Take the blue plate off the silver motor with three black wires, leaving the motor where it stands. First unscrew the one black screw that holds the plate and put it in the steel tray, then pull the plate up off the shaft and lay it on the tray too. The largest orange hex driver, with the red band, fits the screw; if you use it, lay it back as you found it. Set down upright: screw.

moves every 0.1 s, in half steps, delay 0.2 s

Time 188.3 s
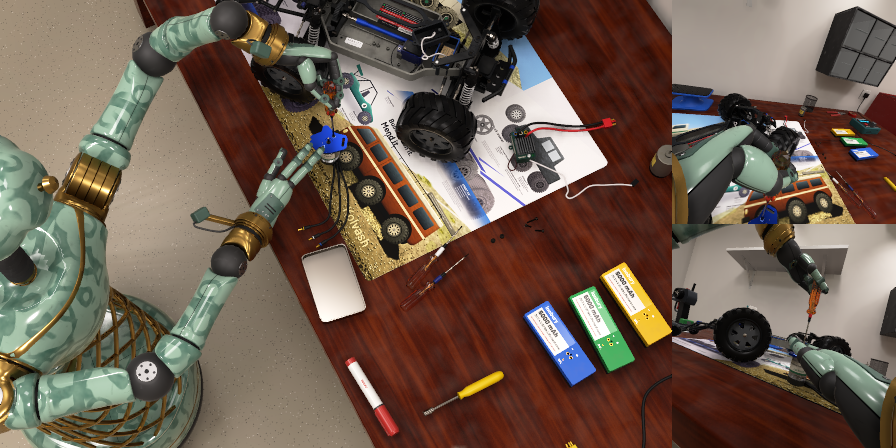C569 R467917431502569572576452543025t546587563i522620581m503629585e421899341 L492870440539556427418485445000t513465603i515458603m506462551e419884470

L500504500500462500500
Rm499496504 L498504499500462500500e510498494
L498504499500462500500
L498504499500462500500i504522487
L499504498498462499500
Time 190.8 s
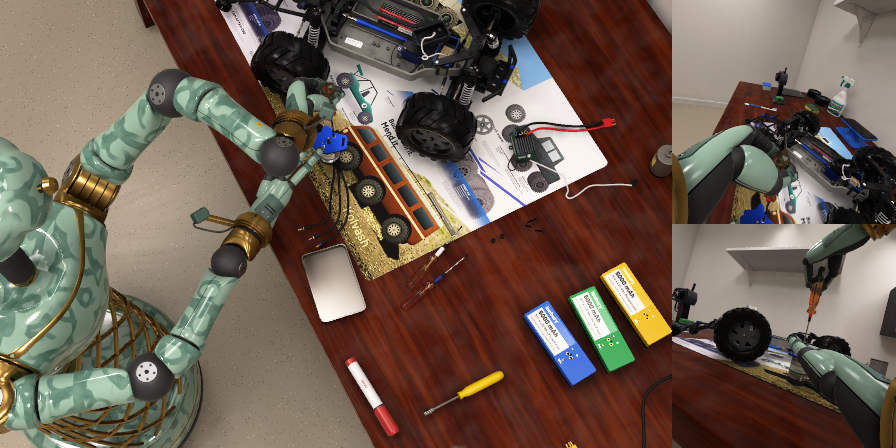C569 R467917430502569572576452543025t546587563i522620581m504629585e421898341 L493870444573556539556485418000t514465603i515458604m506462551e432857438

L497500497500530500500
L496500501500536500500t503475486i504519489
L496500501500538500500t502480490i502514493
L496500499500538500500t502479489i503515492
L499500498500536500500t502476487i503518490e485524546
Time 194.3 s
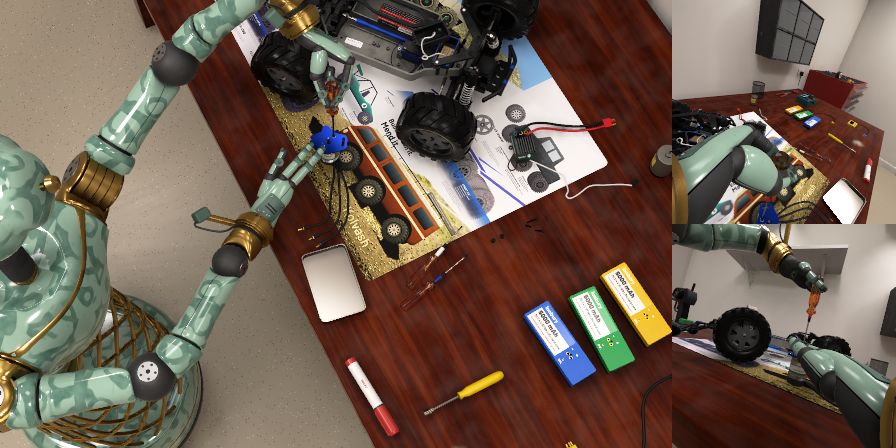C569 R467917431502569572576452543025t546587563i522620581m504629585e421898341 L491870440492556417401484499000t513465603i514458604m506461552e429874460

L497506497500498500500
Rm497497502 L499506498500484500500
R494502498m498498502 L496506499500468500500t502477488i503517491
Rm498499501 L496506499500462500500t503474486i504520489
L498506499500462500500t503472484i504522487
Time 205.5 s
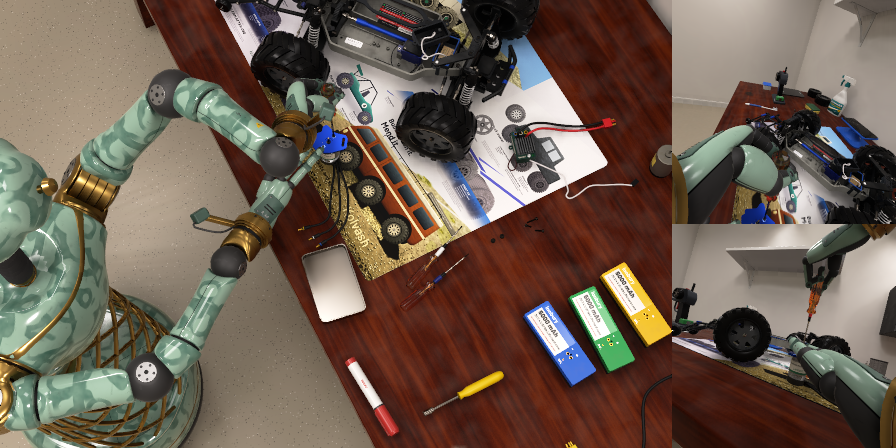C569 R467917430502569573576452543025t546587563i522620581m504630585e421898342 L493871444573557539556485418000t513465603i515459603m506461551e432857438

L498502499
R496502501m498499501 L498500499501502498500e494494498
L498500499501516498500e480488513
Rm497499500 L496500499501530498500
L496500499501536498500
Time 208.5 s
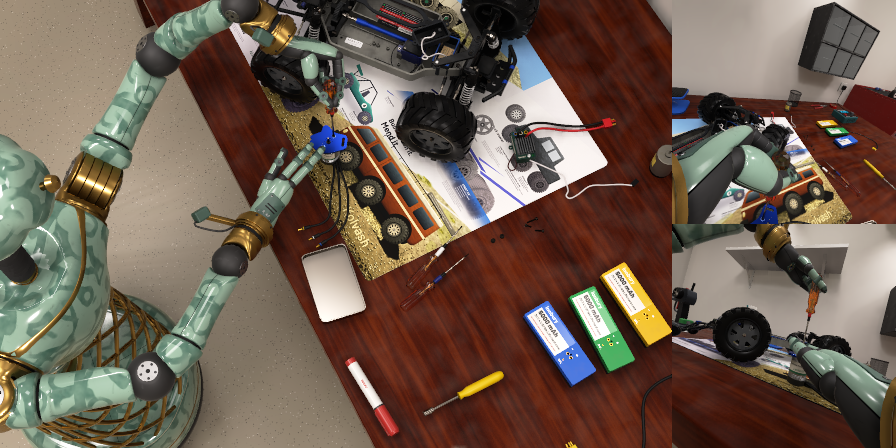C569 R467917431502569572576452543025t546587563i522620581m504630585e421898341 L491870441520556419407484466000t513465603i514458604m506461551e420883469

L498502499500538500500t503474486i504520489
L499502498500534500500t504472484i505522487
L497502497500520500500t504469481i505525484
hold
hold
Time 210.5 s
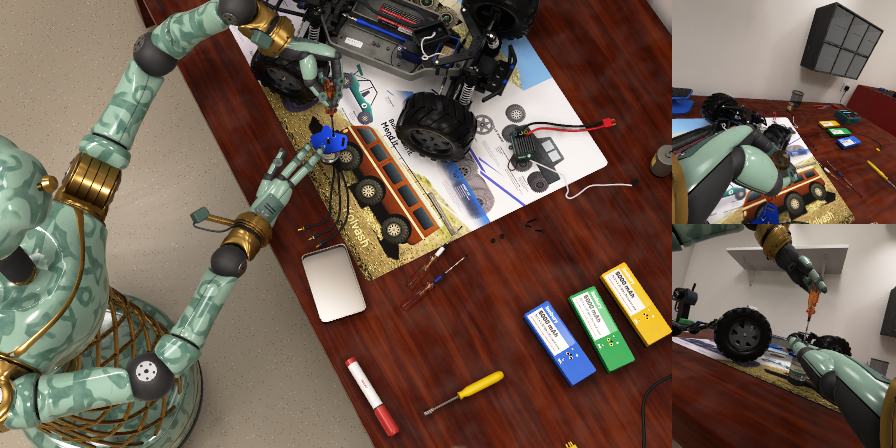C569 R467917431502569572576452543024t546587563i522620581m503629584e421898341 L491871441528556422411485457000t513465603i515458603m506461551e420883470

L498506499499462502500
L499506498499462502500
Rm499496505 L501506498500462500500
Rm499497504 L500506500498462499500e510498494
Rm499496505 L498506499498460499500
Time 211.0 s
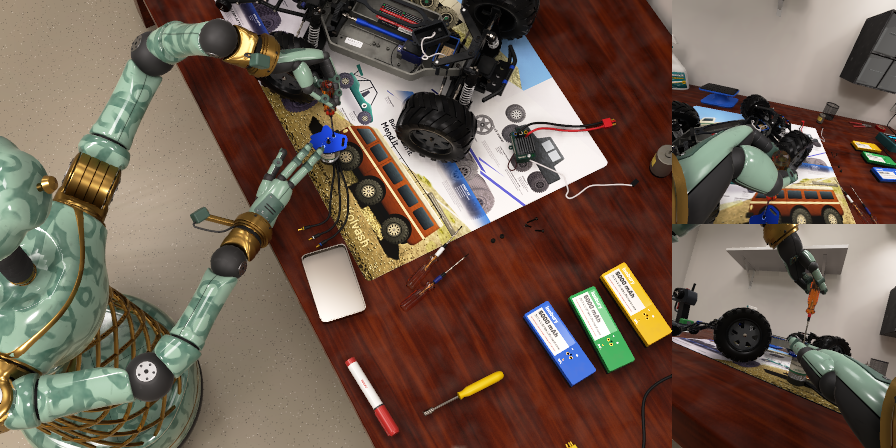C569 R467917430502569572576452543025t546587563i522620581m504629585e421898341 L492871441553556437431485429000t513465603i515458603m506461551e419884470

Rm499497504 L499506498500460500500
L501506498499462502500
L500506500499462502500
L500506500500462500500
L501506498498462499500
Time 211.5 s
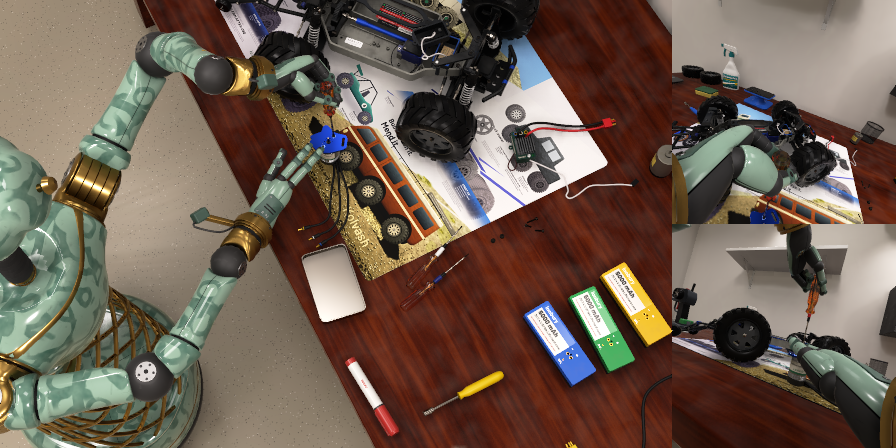C569 R467917430502569573576452543025t546587563i522620581m504629586e421898341 L493871442573556460462484409000t513465603i515458603m506461551e421880468

Rm499498503 L501506498500462500500
L498506499500462500500
Rm498498502 L500506500500462500500
L500506500500462500500
L501506498500462500500
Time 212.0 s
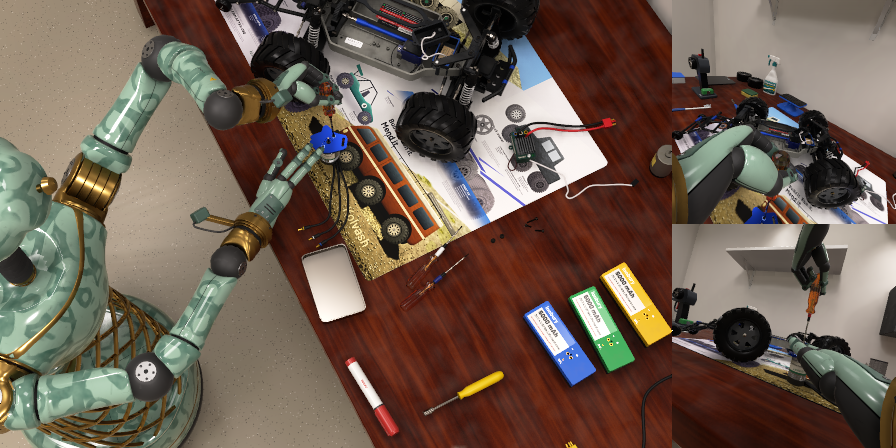C569 R467917430502569573576452543025t546587563i522620581m504629586e421898341 L493871442582556488496485401000t513465603i515458603m506461551e426872462

L501508498500462500500e513468460
Rm498497503 L501508498500462500500e506462456
L500508500500462500500e505462454
L499508502498462499500e506466450
Rm499497503 L501506502498462499500e509472444
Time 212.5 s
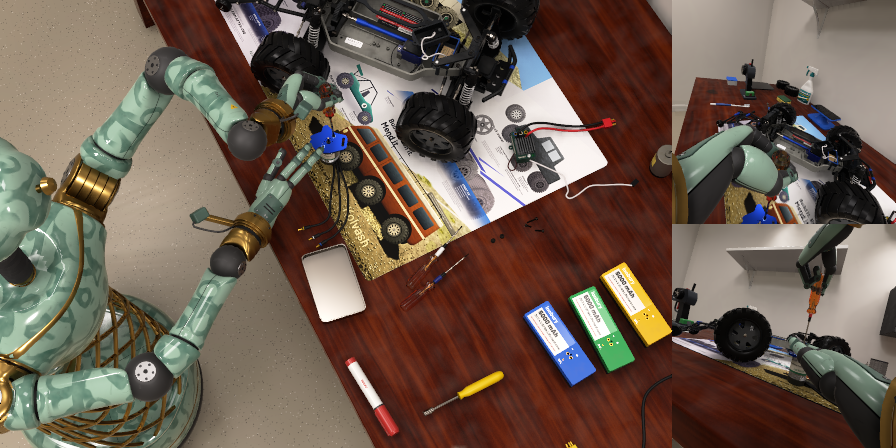C569 R467917430502569572576452543025t546587563i522620581m503629585e421898342 L493871443580556521534485407000t513465603i515458603m506461551e430861448

L504504501499464502500
L504504501500478500500
hold
Rm498497504
hold
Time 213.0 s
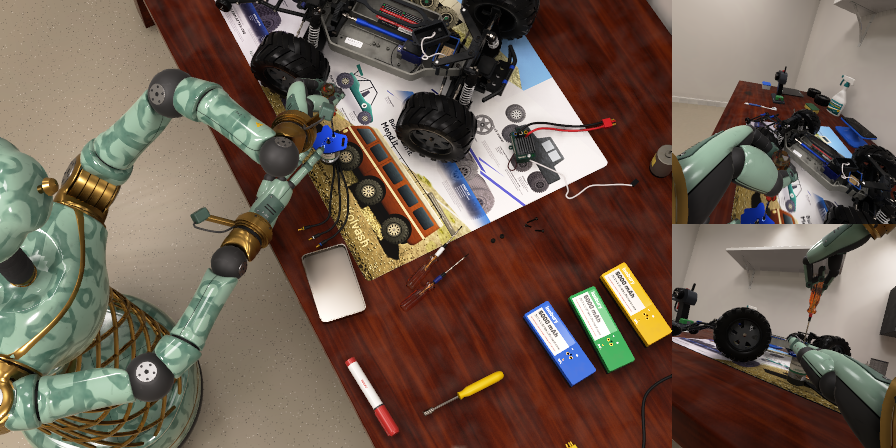C569 R467917430502569572576452543025t546587563i522620581m504629585e421898342 L493871444573556539556484418000t513465603i515458603m506461551e432857438

hold
Rm498497503 L499502498
Rm498497503 L497502497500502500500e495494496
L496502499501516498500e480488513
L496502499501530498500
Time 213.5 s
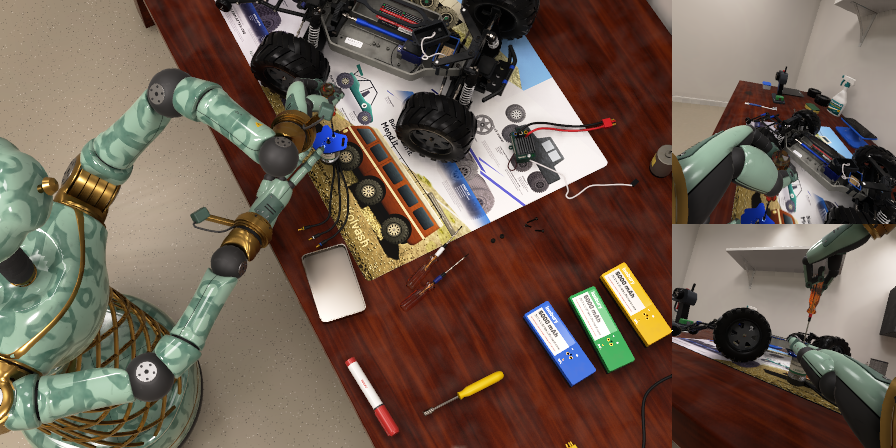C569 R467917430502569573576452543025t546587563i522620581m504629586e421898342 L493870444573556539555484418000t513465603i515458603m506461551e432857438

L496502501500536500500
L498502499502538501500
Rm498497503 L498502499502538501500
L498502499500538500500e485524548
L498502499500538500500
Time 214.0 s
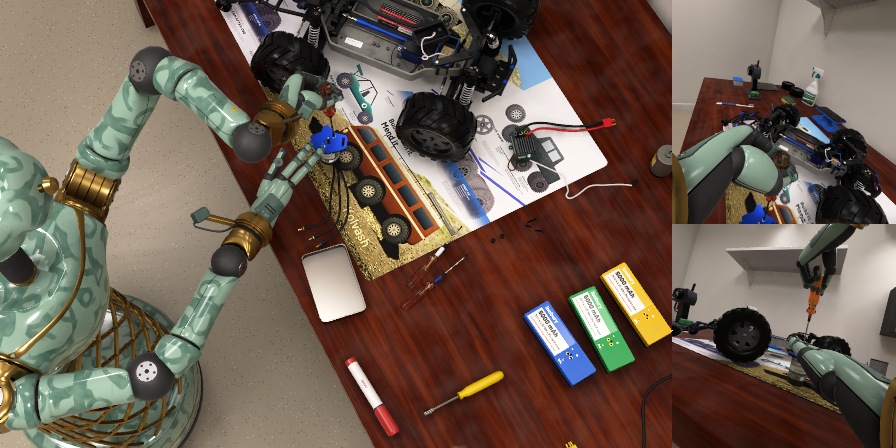C569 R467917431502569573576452543025t546587563i522620581m504629586e421898341 L493870443582556516529485406000t513465603i515458603m506461551e425856447

L498502499500538500500e489536545
L499502498500538500500e498546543
L501502498500538500500e503552540
L498502499502538501500e503552534
L498502499502538501500e502552530
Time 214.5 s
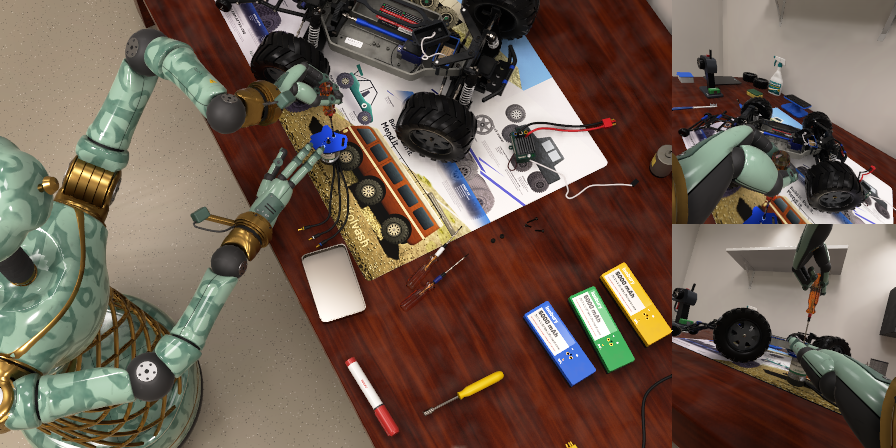C569 R467917431502569573576452543024t546587563i522620581m504629586e421898341 L493870442582556486494484401000t513465603i515458603m506461551e421864460

L498500499500538500500
L498500499500536500500e498544520
L498500499501536498500
L498502501501538498500t503472484i504522488e498538514
L498502499500538500500t504469481i505524485
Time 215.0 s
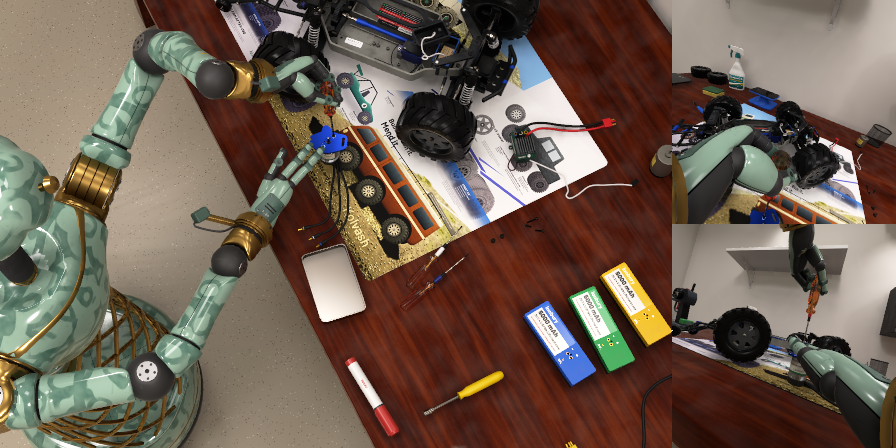C569 R467917431502569573576452543024t546587563i522620581m504629586e421898341 L493870441572556458460484410000t513465603i515458603m506461551e421877467

L498502499500536500500t503472484i504522487
L498500499500536500500t504469481i505525484
L500500500500538500500
L498502499500538500500
Rm497498503 L498502499500536500500
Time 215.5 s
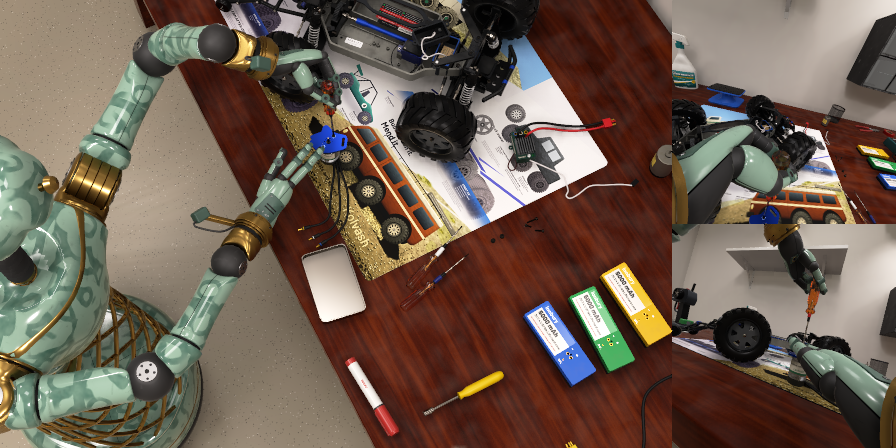C569 R467917431502569573576452543025t546587563i522620581m504629586e421898341 L492870441552556436430484430000t513465603i515458604m506461551e419884470

L498502499500536500500
L499502498500538500500
L499502498500538500500
L501502498502536501500
Rm498498502 L499502498502536501500
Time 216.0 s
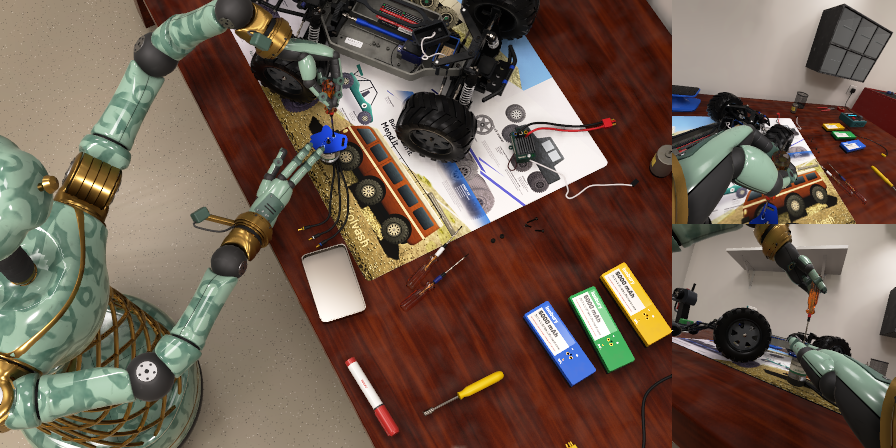C569 R467917431502569573576452543025t546587563i522620581m503629586e421898341 L491870441526555421410484460000t513465603i515458604m506461551e420884470

L499502498500538500500
L498502499500538500500
Rm498499501 L498502499500534500500
R494500498m498498501 L497502497500520500500
hold
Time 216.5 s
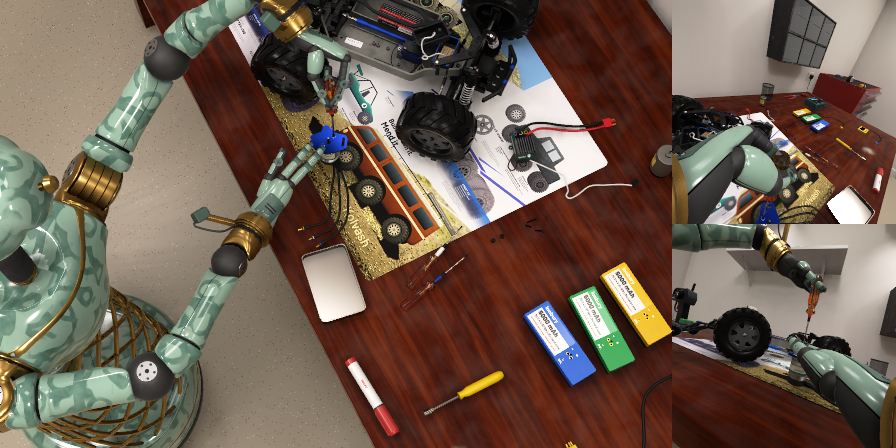C569 R467917431502569573576452543025t546587563i522620581m503629585e421898341 L491870441497555417401485494000t513465603i515458604m506461551e425877464

Rm498497502
Rm498497503
Rm498498501 L497502497
L497504497
Rm499499501 L497506497502498501500
Rm499501500 L497508497502484501500
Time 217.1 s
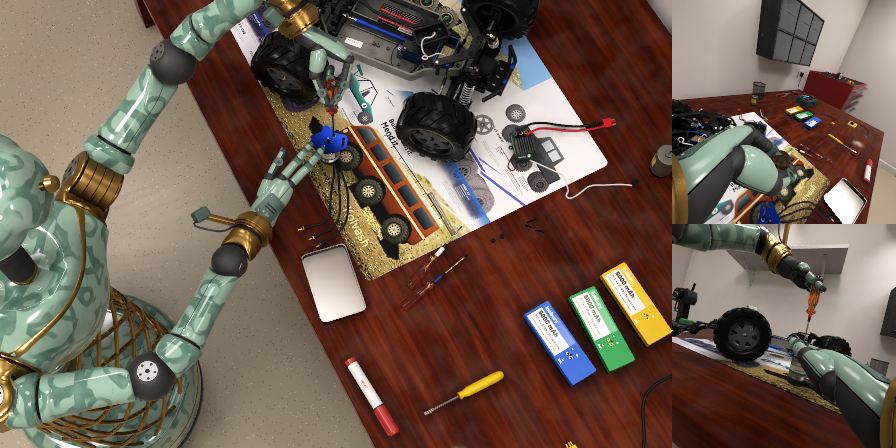C569 R467917431502569572576452543024t546587563i522620581m503629585e421898341 L491870441492555417401485499000t513465603i515458604m506461551e428874461

R494502498 L497508497499470502500
Rm499499502 L496508499499464502500
Rm499496504 L498508499499462502500t505469481
L501508498499460502500
Rm500496505 L501508498499460502500
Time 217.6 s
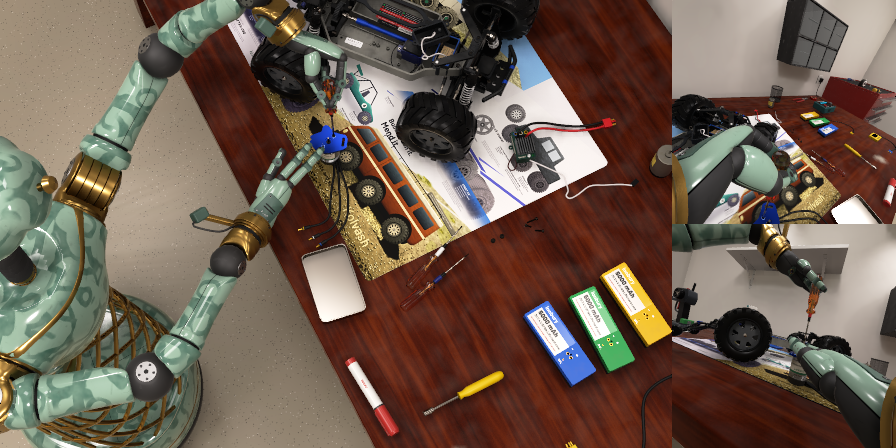C569 R467917431502569572576452543025t546587563i522620581m503630584e421898341 L491871441510556418404485478000t513465603i515458604m506461551e423879467

Rm500498503 L499508498500462500500
Rm500497504 L499508498498462499500
Rm499496504 L499508498498462501500
L501508498499462502500
Rm499496504 L500508500499460502500
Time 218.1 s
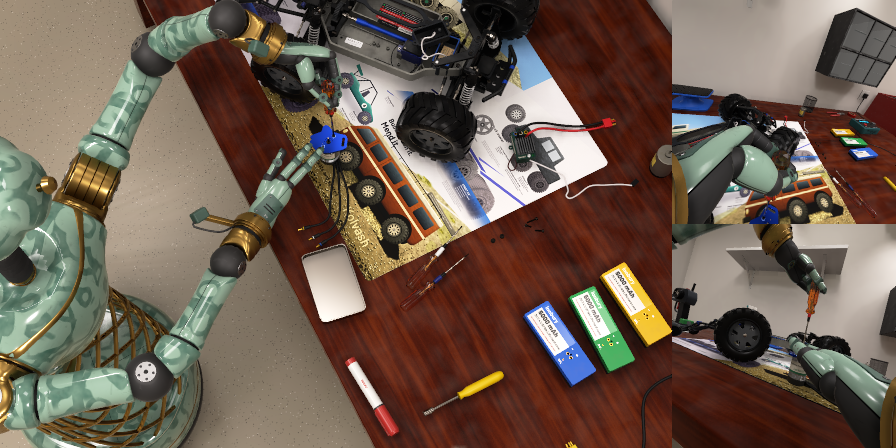C569 R467917430502569572576452543025t546587563i522620581m504629585e421898341 L492871441539556427418485445000t513465603i515458604m506461551e419884471

L500508500498460501500
Rm499496505 L499506498498462499500e510498494
L499506498500462500500
L501508498498462501500
L501508498498460499500
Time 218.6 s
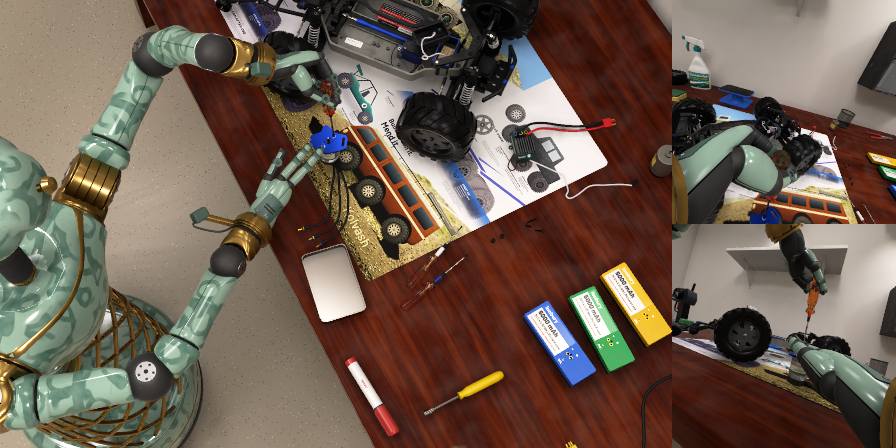C569 R467917430502569573576452543025t546587563i522620581m504629585e421899341 L492871441562556445442485420000t513465603i515458604m506461551e420883470

Rm500497504 L500508500500460500500
L501508498500462500500
Rm500496504 L501506498498462499500
Rm499493507 L501508498498462499500
Rm499494506 L500508500498460499500
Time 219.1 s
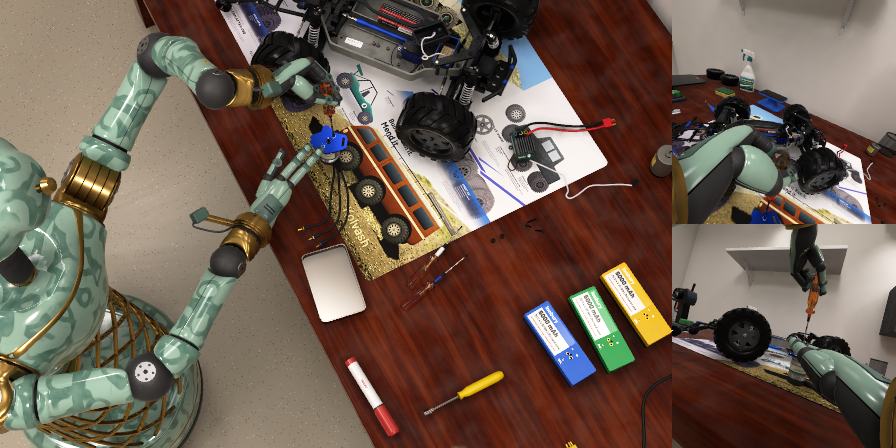C569 R467917430502569573576452543025t546587563i522620581m504629586e421899341 L493871442578556470474485405000t513465603i515458604m506461551e423877466

Rm499497503 L500508500500460500500
L502508501500462500500
Rm498498502 L502508499498462499500t504469481
L501508498498462499500e515468461
L501508498500460500500e506460456
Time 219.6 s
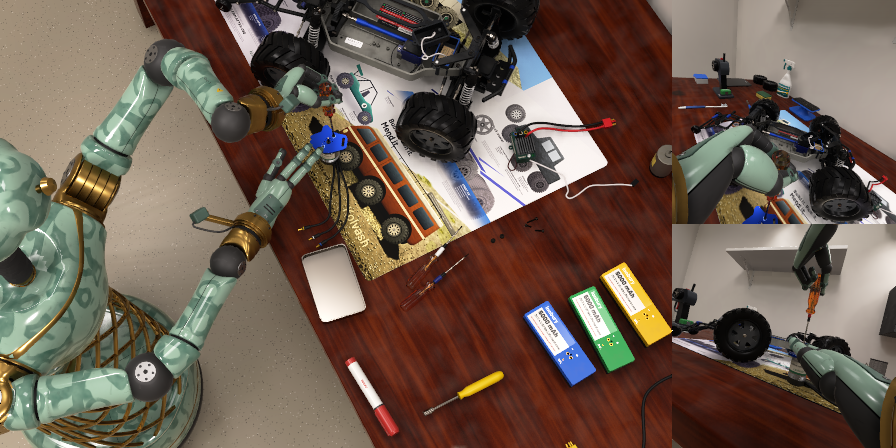C569 R467917430502569573576452543024t546587563i522620581m504629586e421899342 L493871443583556499510485402000t514465603i515458604m506461551e428869458

R498502499 L502508501500460500500e505460452
L501508502501462498500e506466450
L501506502501462498500e509472446
L503504503500464500500
L504504501500478500500
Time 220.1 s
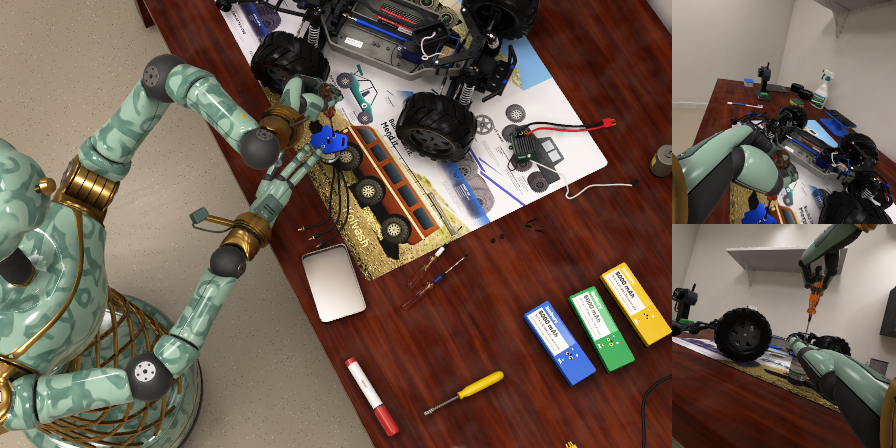C569 R467917430502569573576452543025t546587563i522620581m504629585e421898342 L493871444578556529544485411000t514465603i515458604m506461551e430859445

hold
Rm498496503
hold
hold
Rm498496504 L498502499
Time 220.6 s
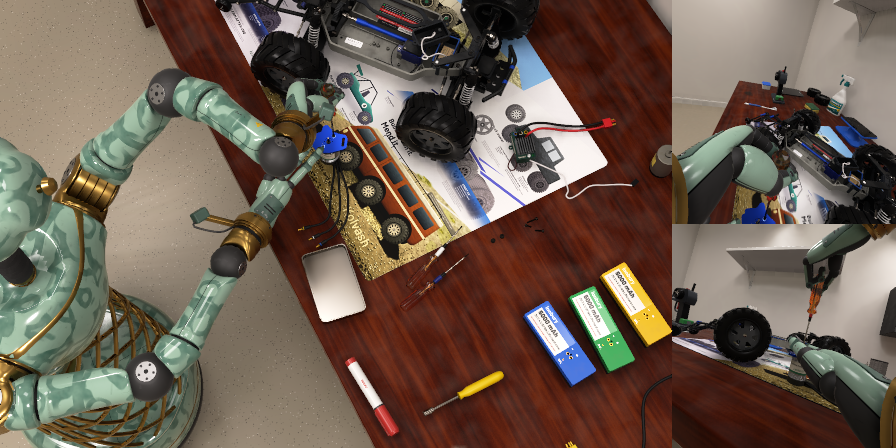C569 R467917430502569572576452543024t546587563i522620581m504629585e421898342 L493871444573557538555485418000t514465603i515458604m506461551e432857438

R496500499 L496500499501500498500e495494496
Rm498497504 L495500496501514496500t503469481e482492514
L494500498501530498500
Rm497496504 L496500501501536498500e469498543
Rm497497504 L498502501501536498500
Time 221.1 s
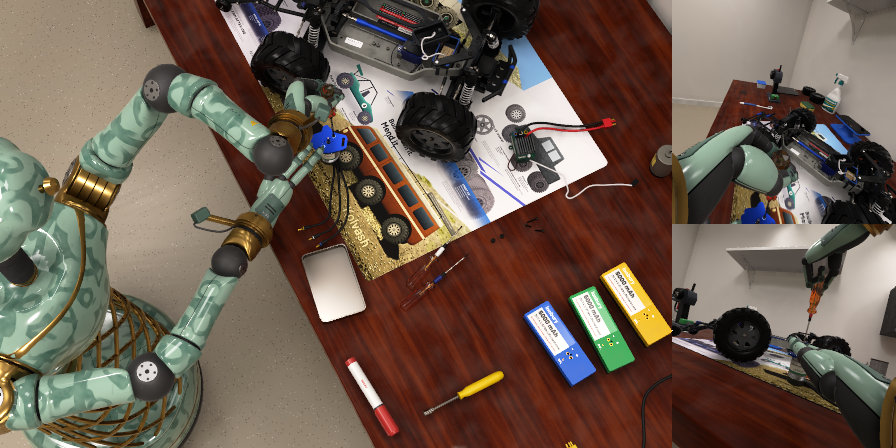C569 R467917430502569573576452543024t546587563i522620581m504628586e421898342 L493871443576556533548484414000t513465603i515458604m506461551e430855439

L496502499502536501500t503471484i504522487e482518549
L498500499502538501500t503470483i504523486
Rm498498502 L500500500501538498500t504469481i505524484
L498502499501538498500e487536546
L496502499500538500500e496546545
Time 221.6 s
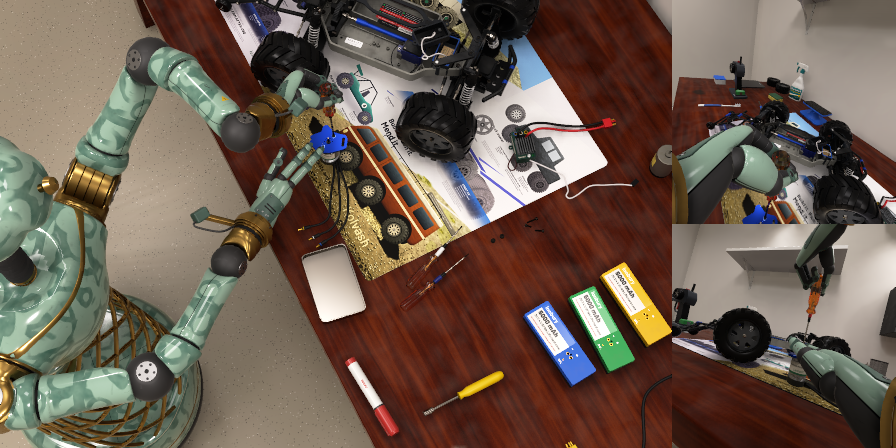C569 R467916431502569573576452543024t546587563i522620581m504628586e421898341 L493870443583556504515485402000t513465603i515458604m506461551e423858452

L498502499500536500500i505524485e501552540
L500500500500536500500e503554534
L498500499500536500500
L498500499501536498500e499550527
Rm498498502 L498500499501538498500
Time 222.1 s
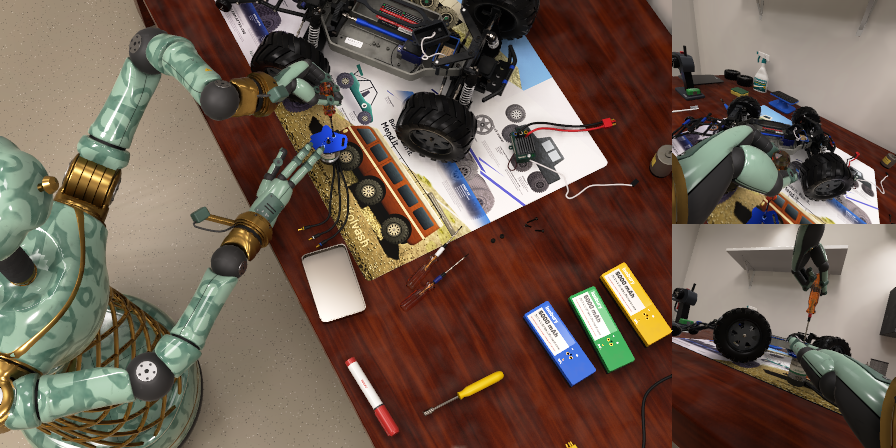C569 R467917431502569573576452543025t546587563i522620581m504629586e421898341 L493871442579556474480484403000t513465603i515459603m506461551e421870464

L498502501500538500500t503472483i504521487e500542516
L498500501500536500500t504469481i505524485
L498500499500536500500
L498500499500536500500e500528508
L498500499500536500500t503472484i504521488
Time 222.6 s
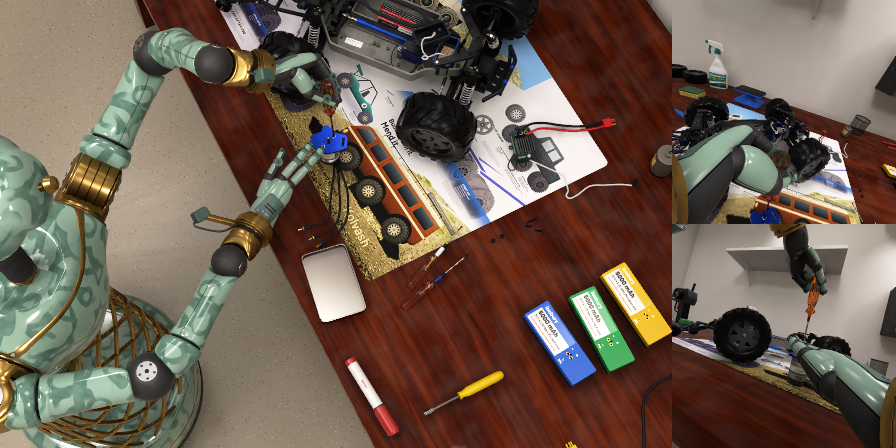C569 R467917431502569573576452543025t546587563i522620581m504629586e421898341 L492871441565556448447484417000t513465603i515458603m506461551e420881469

L498500499500538500500t502477489i502515492
L498500499501538498500t503474486i504519490
L498502499501536498500t504472484i504522487
L498502499500536500500t503473485i503521488
L499500498502536501500t503472484i504522487
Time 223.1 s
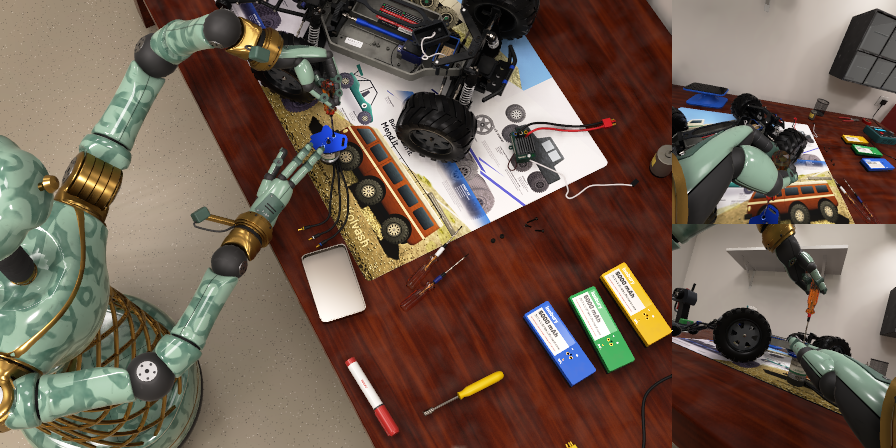C569 R467917431502569572576452543024t546587563i522620581m504629586e421898341 L492870441542556428421484441000t513465603i515458604m506461552e420885470

L499500498502538501500t504469481i505525484
L499502498500538500500
L498502499500536500500t503475486i503519489
L498502499500536500500t503476488i503517491
L499502498502536501500t504473485i504520489
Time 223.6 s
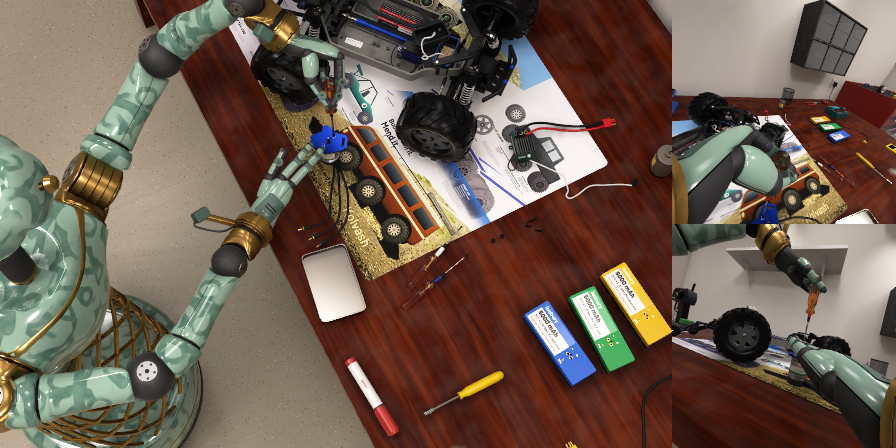C569 R467916431502569572576452543024t546587563i522620581m504629586e421898341 L491870441514555418405484473000t513465603i515458604m506461551e422882468

L499502498502534501500t504470482i504523486
L497502497500522500500t504469481i505525484
Rm498499502
L496502499
hold
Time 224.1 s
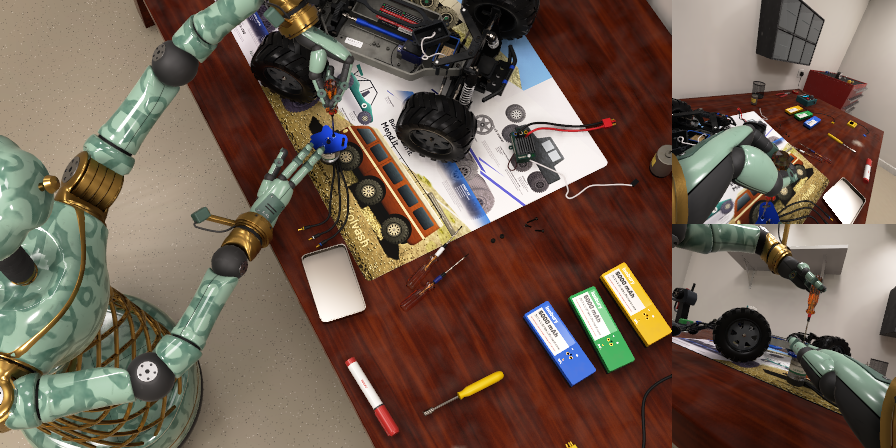C569 R467917430502569573576452543024t546587563i522620581m504629586e421898341 L490870441491555417401484500000t513465603i515458604m506461551e429875461

Rm498496504 Li505524485
Rm498495504
Rm498496504 L497504497
Rm498499501 L496508499502498501500
L496508499502484501500
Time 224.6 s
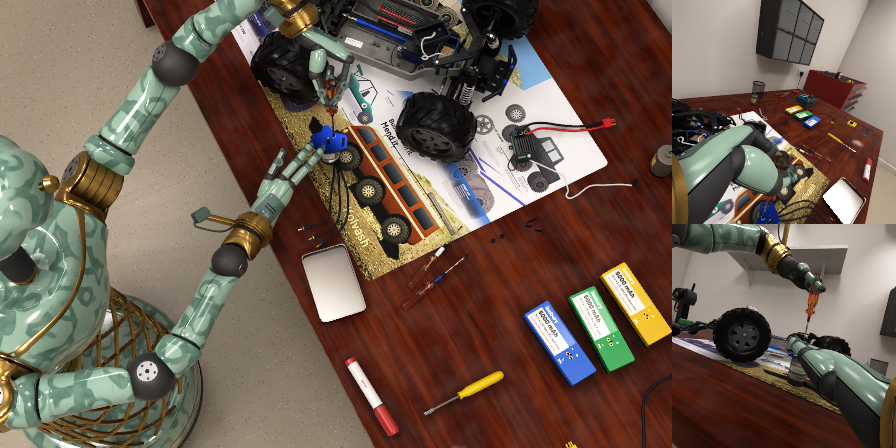C569 R467916431502569573576452543024t546587563i522620581m504628586e421898341 L490870441491555417401484500000t513465603i515458604m506461551e429874460

R494504498m498499501 L497508497500468500500
L499508498500462500500
L499508498499462502500
L499508498499462502500
Rm499497503 L499508498500460500500
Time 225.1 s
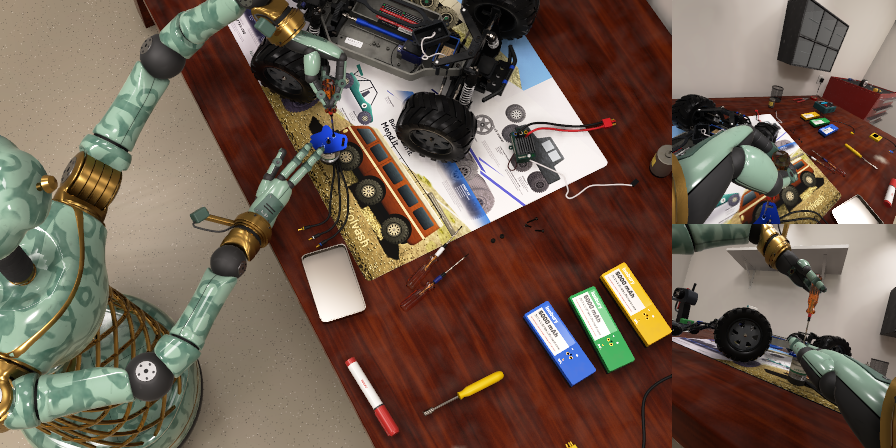C569 R467917431502569572576452543025t546587563i522620581m503630584e421898341 L491871441511556418404485477000t513465603i515459603m506461551e423880467

L501508498498460499500
L501508498498462501500
Rm499497504 L499508498499462502500
Rm499496504 L499508498500462500500
L499508498498462499500
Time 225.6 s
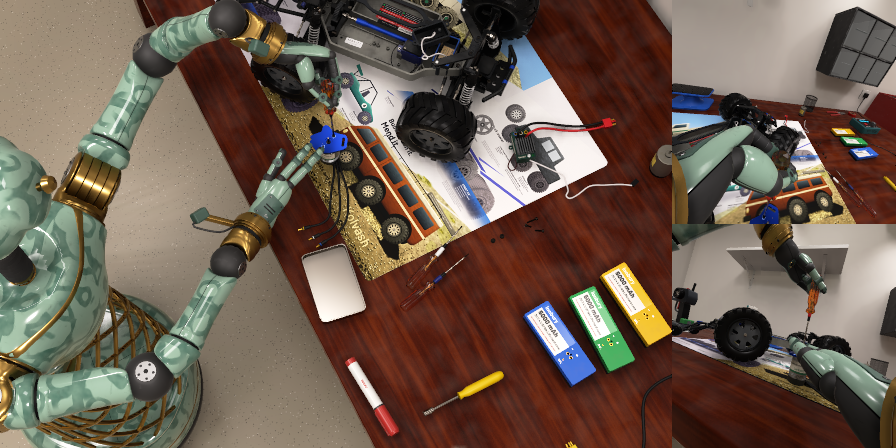C569 R467917430502569572576452543025t546587563i522620581m503630584e421898341 L491871441539556427418485445000t513465603i515459603m506461551e419885470

Rm499496504 L501508498498462501500
Rm499496504 L501508498499462502500
Rm499496505 L501508498500460500500
L501508498498460499500
L499508498498462499500
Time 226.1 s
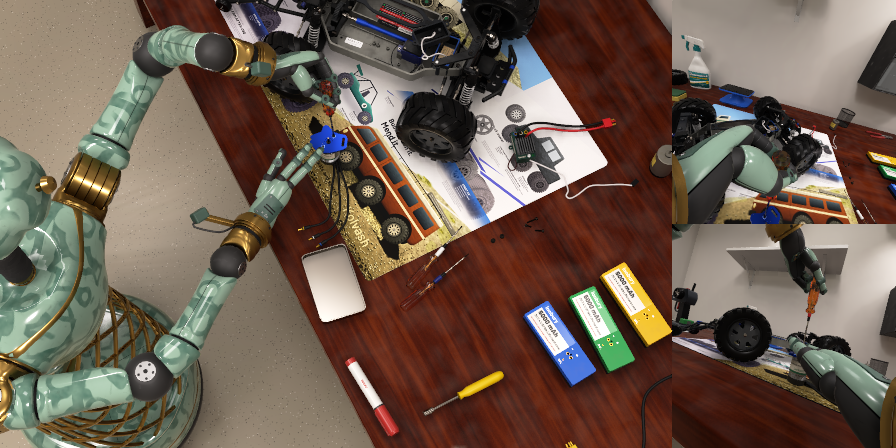C569 R467917430502569572576452543025t546587563i522620581m504629585e421898341 L492871441562556445442485420000t513465603i515459603m506461551e420883470

L501508498500462500500
L501508498500462500500
L501508498498462499500
L501508498498462499500
L500508500500462500500
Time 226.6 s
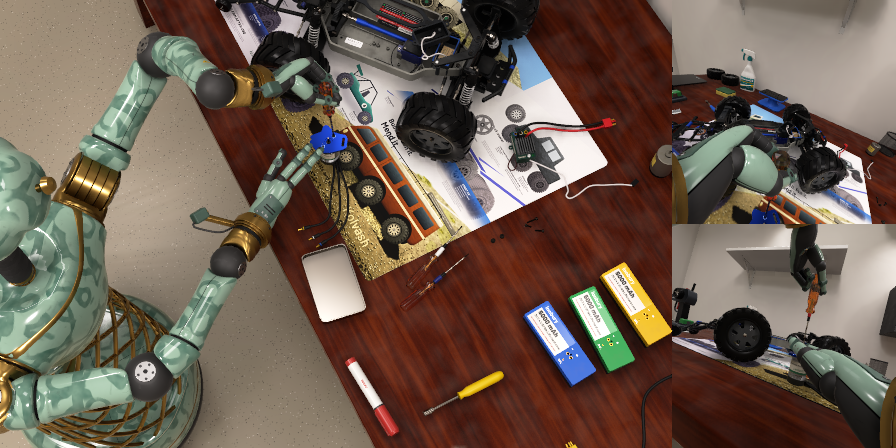C569 R467917430502569573576452543025t546587563i522620581m504629585e421898341 L492871442577556470475485404000t513465603i515459603m506461551e423877466

L501508498500462500500
Rm498496504 L501508498501460498500
L502508499501460498500
L502508499498462499500e513470462
L502508501498462499500e506462458
